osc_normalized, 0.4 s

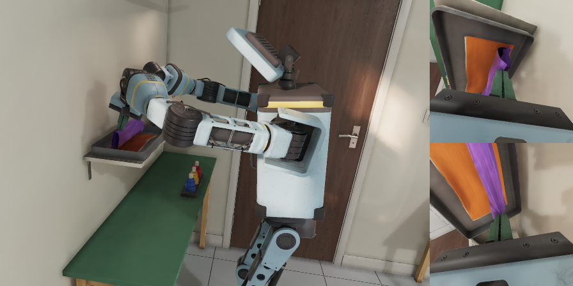R 593 -48 460, 36 -22 -90, 93 0 37, 2. L 593 134 460, 36 -25 -90, 93 11 34, 2. Base. Camera 118 1177 804, 11 -94 -33, -99 -14 9

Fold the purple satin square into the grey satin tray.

[0.141, -0.009, 0.150, -0.036, -0.080, 0.019, 0.94, 0.095, -0.009, 0.153, -0.014, -0.050, 0.083, 1.00, 0.000, 0.000, 0.000]
